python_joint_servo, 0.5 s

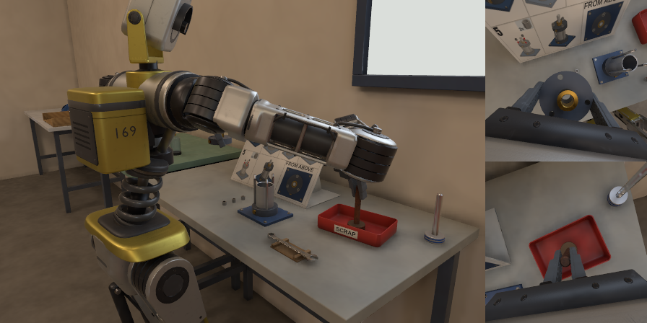R joints 59 55 -66 101 -122 78 51, 510 -282 114, 34 -4 -94, -13 -99 0, 15. L joints 78 66 -75 126 -100 78 26, 407 209 210, 28 -19 -94, -56 -83 0, 84. Torso joints 465. Base. Camera -364 -765 473, 64 72 -26, 74 -67 -2
right.servo_j([1.036, 0.954, -1.159, 1.763, -2.138, 1.369, 0.898])
right.gripper.move(0.015)
left.servo_j([1.362, 1.152, -1.305, 2.206, -1.744, 1.366, 0.454])
left.gripper.move(0.084)
torso.move(0.465)
base.move(0.000, 0.000, 0.000)

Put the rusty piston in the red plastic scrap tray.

right.servo_j([1.039, 0.958, -1.156, 1.772, -2.134, 1.376, 0.902])
right.gripper.move(0.032)
left.servo_j([1.363, 1.153, -1.303, 2.208, -1.742, 1.368, 0.454])
left.gripper.move(0.073)
